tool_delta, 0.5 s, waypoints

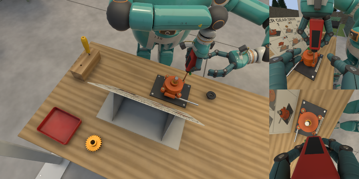R 274 527 436, 4 100 1, -4 -1 100, 35, tips 0 -26 145, 12 26 146, -12 26 146. L 354 525 437, -95 31 -3, -3 0 100, 70, tips 0 44 145, 12 -42 146, -12 -43 147. Base. Camera 727, 3 87 50, 100 -3 0

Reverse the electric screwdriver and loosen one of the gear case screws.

R502500511500501500486t500532486i500475492m500475492 L501499500501500499501i500501500m500499500 B500500500
